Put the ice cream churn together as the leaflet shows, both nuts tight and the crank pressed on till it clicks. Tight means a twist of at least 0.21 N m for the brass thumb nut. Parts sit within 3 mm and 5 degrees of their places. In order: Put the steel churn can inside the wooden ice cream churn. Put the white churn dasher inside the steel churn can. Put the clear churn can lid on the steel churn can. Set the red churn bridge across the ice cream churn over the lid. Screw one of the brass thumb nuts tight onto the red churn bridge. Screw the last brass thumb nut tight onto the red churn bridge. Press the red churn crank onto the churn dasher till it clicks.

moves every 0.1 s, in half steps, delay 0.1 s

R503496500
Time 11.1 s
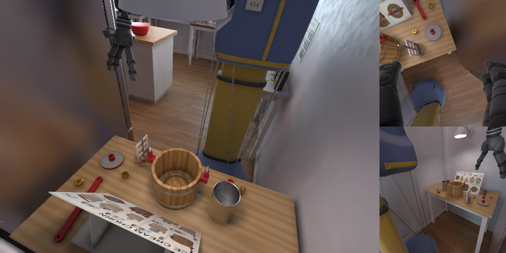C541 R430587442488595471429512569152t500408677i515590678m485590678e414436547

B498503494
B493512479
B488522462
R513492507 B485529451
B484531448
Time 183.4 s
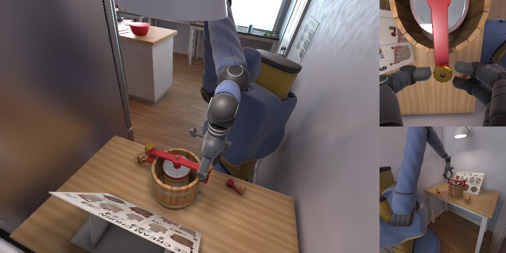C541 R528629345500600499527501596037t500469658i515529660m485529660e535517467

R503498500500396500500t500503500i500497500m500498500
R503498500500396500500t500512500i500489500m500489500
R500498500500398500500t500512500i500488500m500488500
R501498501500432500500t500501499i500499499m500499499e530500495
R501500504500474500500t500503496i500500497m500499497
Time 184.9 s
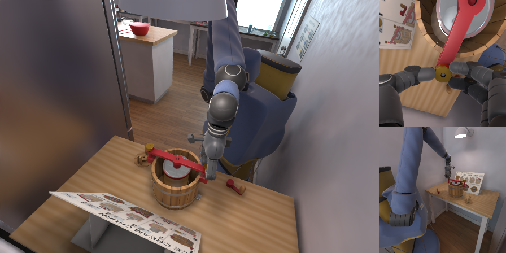C541 R528629345500600499526501597021t500476658i515520659m485521659e531517467

R501500501499606501500e456510493
R503500500499606501500
R503500500497606500500
R503500500497604500500e454518487
R503500500499604501500
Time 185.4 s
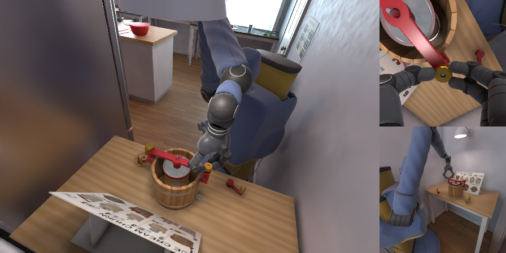C541 R527629345500600499596500530021t500477658i515520659m485521659e518521464

R503500500500604503500
R504500499500604500500e459522478
R504500499499604501500
R504500499500606503500
R503500497501604501500e465526472
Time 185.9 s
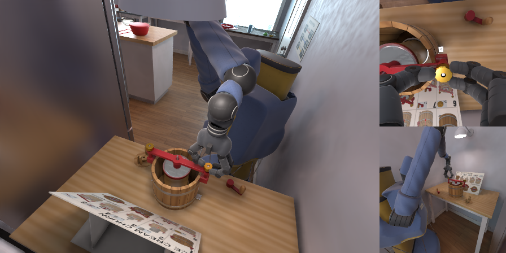C541 R527629345500600499576499435021t500477658i515520659m485521659e505528460

R503500497501604501500
R501500499501604501500e468528473
R501500499500602500500t500512494i500491496m500491496
R501500499500570500500t500505498i500496499m500496499
R501500499503530500500t500499500i500501500m500501500e501508489
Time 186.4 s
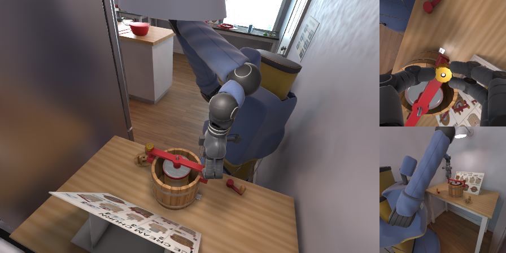C541 R528629345500600499491499400021t500477658i515520659m485521659e495535455

R501500499503508500500t500498500i500502500m500502500
Rt500497500i500503500m500503500
Rt500496500i500504500m500504500
Rt500495500i500506500m500506500
Ri500505501
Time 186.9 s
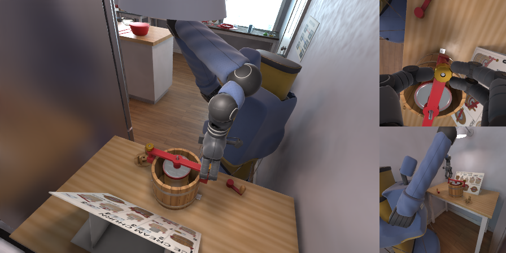C541 R527629345500600500483500401030t500472658i515524659m485525659e496535454

Ri500504501
Rm500501501
R503498500500484500500
R503498500500442500500
R503498500501408501500t500501500e536474516
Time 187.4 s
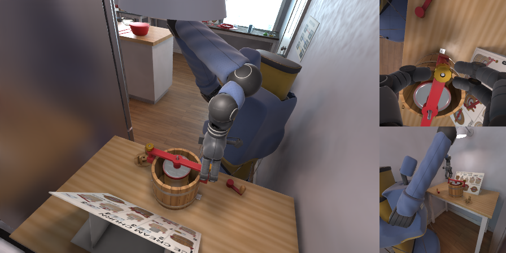C541 R528629345500600500495500400037t500469658i515529660m485529660e498534455

R501498501500398503500
R501498501500396500500e540472521
R500498500500394500500
R501498499500396500500
R503498500500396500500e540478518
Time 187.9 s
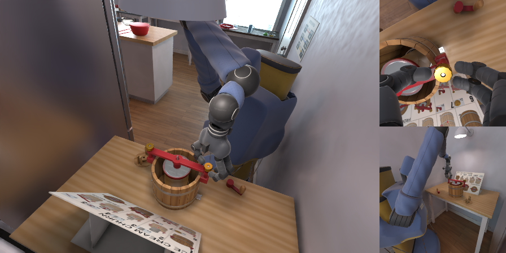C541 R527629345499600500574500433036t500470658i515529660m485529660e507527459

R503498500500396500500
R501498501500396500500
R500498500500396500500e542482517
R501498501499396501500
R503498500499396501500
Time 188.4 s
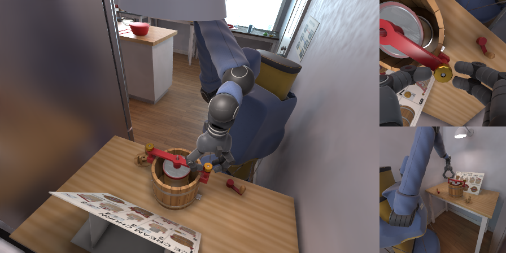C541 R527629345499600499593501536036t500470658i515529660m485529660e522520465

R503498500500396500500
R500498500500396500500e546488507
R500498500500396500500
R503496500500396500500
R501498501500396500500
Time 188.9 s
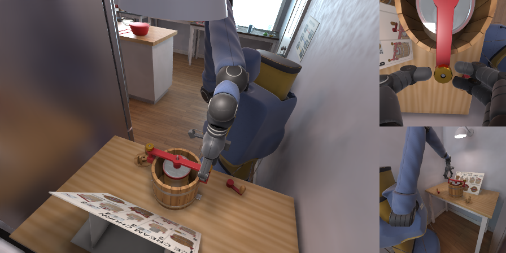C541 R528629345500600499518501598036t500470658i515529660m485529660e535517467

R501498501500396500500t500507500i500494500m500493499
R503498500500396500500t500512500i500488500m500488499e547496496
R503498500500412500500t500505500i500495500m500496500
R501498501500454500500t500502497i500499498m500499498
Rt500508494i500496496m500495496
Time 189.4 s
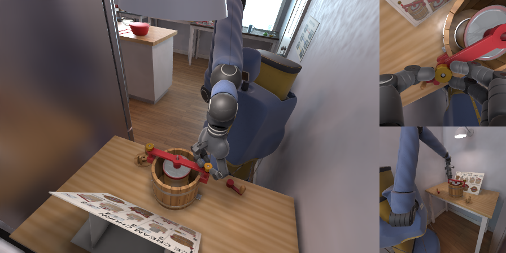C541 R528629345500600499435501576023t500476659i515521660m485522660e546516466

Rt500515491i500490494m500489494
hold
R503498503500518500500t500518491i500488495m500486494
R503498503497560500500
R501498504497594500500m500485494
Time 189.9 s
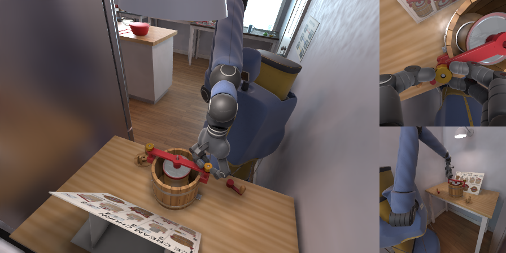C541 R528629345500600499441501581021t500477657i515520658m485522658e543516466

R501498504499606499500i500487495
R503498503499608499500e449506500
R503500503497608500500
R504500502497608500500
R504500502497608500500
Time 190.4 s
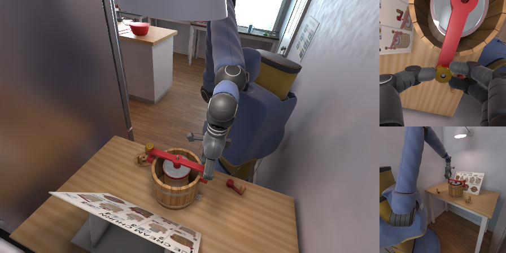C541 R527629345500600499535501594021t500477658i515520658m485521659e530518466

R504500502497608500500e452514492
R504500499499606501500
R504500499499608501500
R504500499499608501500
R504500499499608501500e454520482
